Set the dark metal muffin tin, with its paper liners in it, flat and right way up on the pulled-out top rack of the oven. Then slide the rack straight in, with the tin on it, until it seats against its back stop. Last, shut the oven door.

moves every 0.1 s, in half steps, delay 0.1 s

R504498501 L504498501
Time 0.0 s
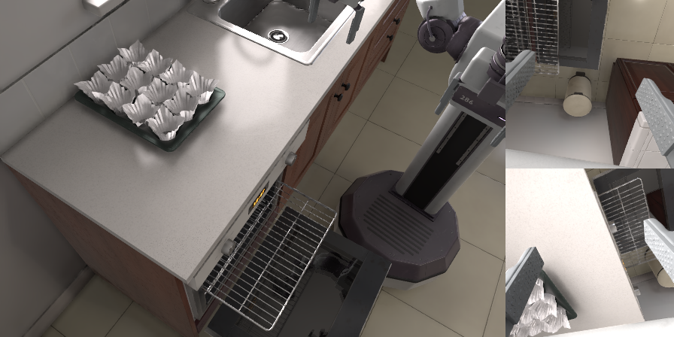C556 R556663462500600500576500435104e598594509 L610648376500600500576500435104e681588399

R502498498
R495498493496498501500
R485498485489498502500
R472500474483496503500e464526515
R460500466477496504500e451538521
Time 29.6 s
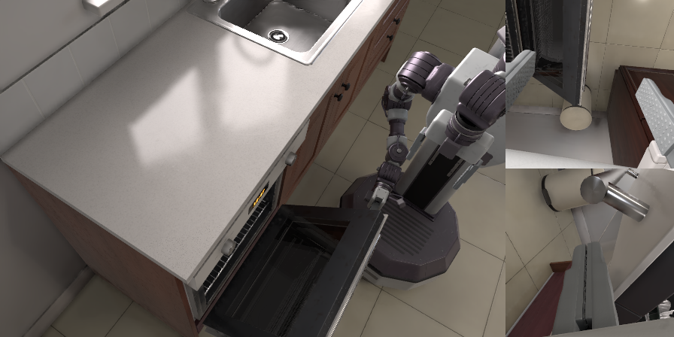C556 R613824406454523414487403481000e652783524 L610687376500600500576500435104e681627399

R406392551487532516500
R401400556487534514500
R398408562489534512500 L504498501
R395416567494536511500
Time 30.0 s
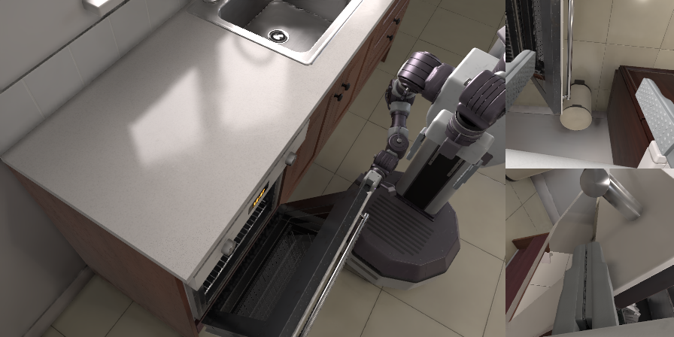C556 R596806416436511424493401491000e655779528 L610687376500600500576500435104e681627399

R390422570497536507500e500502500
R390432572499536506500e493508495
R390440574501536504500e486512489
R392452575501534504500
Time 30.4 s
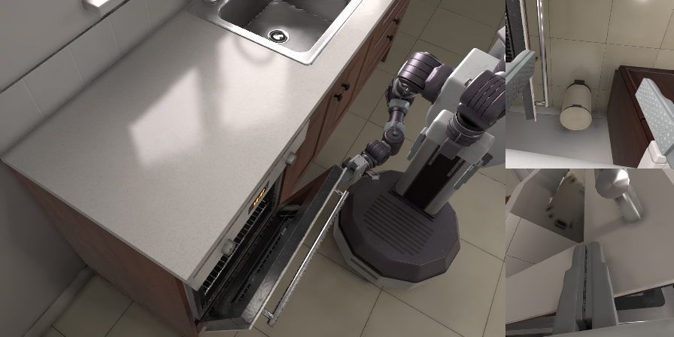C556 R576793428421507440496400494000e656779529 L610687376500600500576500435104e681627399

R396460571499528504500
R411472560500520502500
R425480553500514502500
R441486539
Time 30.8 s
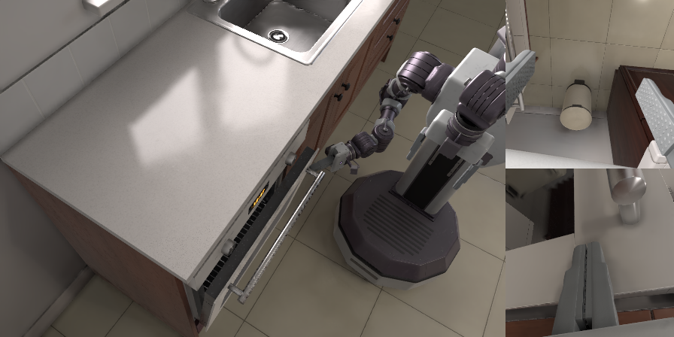C556 R557787440411506454496400494000e650781528 L610687376500600500576500435104e681627399

R457492530
R471496521
R483498513 L502498500
hold
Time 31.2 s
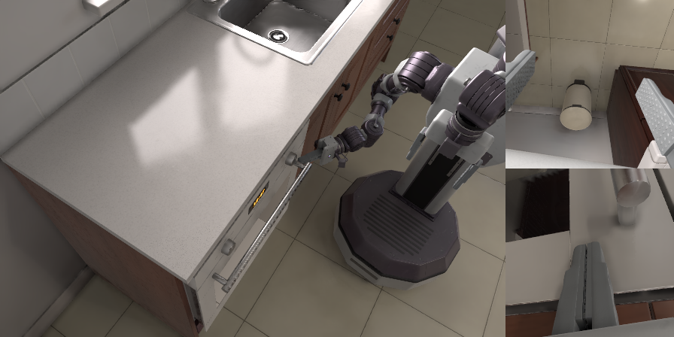C556 R549786445411506455496400494000e642779532 L610687376500600500576500435104e681627399

hold
hold
R506502501500502500534 L502498500
R521506498 L502498500
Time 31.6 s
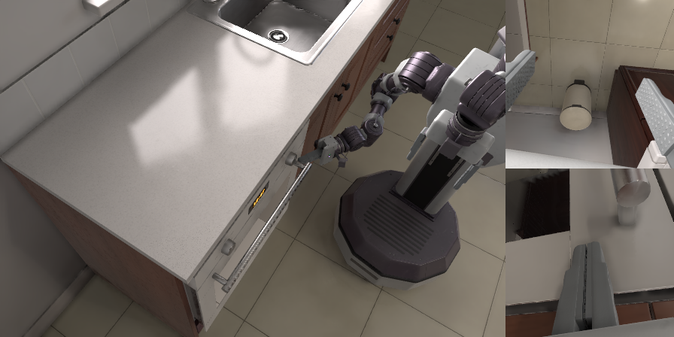C556 R549786445411506455496400494000e642779532 L610687376500600500576500435104e680627399

R545514490
R560516483500502500540
R561522479500502500540
R553526478500500500540 L504500501
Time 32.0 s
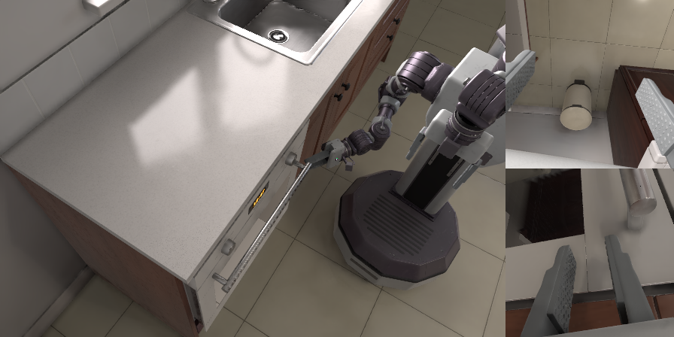C556 R557789444410506456496400494034e649780530 L610687376500600500576500435104e680627399

R547528477500498500540
R546528474500500500540 L500500502
R543526476500500502540
R543524476500500502538 L504498499
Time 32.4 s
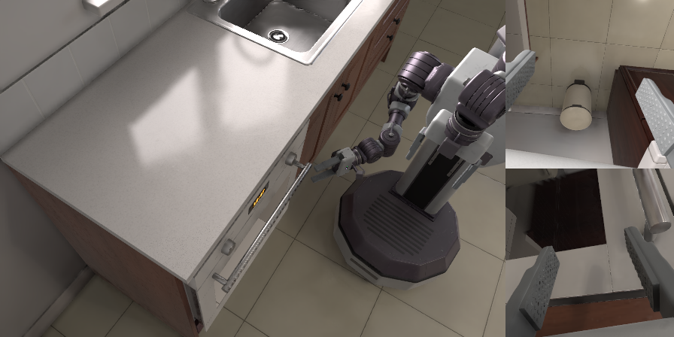C556 R566795439410506456496400494070e658781525 L610687376500600500576500435104e680627399

R541526477e522502482
R539524479
R530518483
R520510490
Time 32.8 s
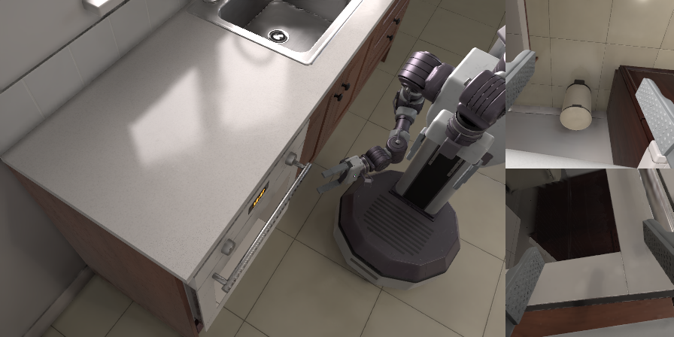C556 R574800435410506456497400494104e663781521 L610687376500600500576500435104e680627399

R509504494
R504500499
hold
hold
hold
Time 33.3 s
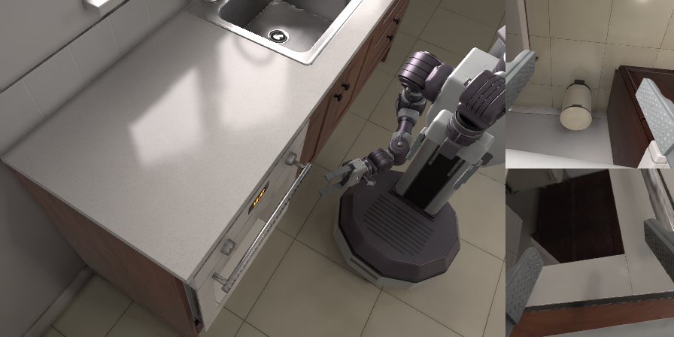C556 R575801434410506456497400494104e665781519 L610687376500600500576500435104e680627399

hold
hold
R500500502
hold
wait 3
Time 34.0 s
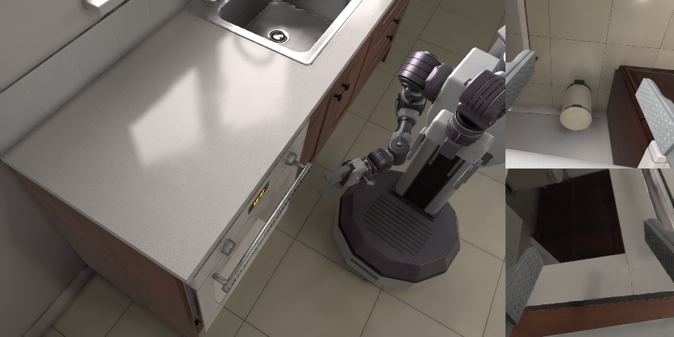C556 R575801434410506456496400494104e665781520 L610687376500600500576500435104e680627399

hold
hold
hold
hold
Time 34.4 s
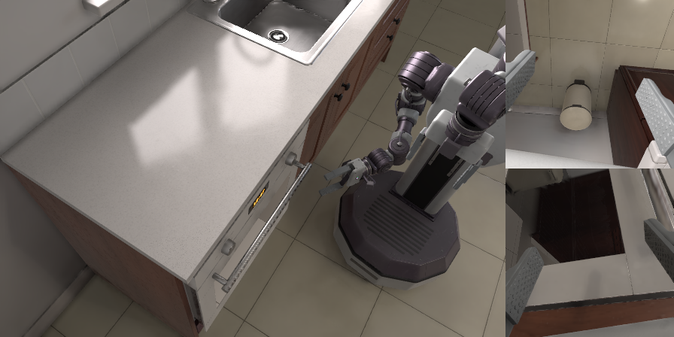C556 R575801434410506456497400494104e665781520 L610687376500600500576500435104e680627399

hold
hold
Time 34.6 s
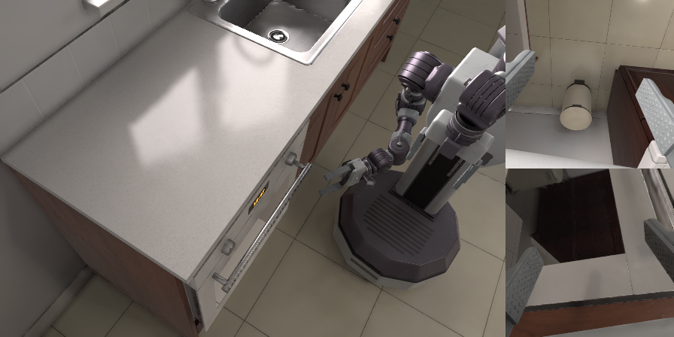C556 R575801434410506456497400494104e665781520 L610687376500600500576500435104e680627399

R502498500
done
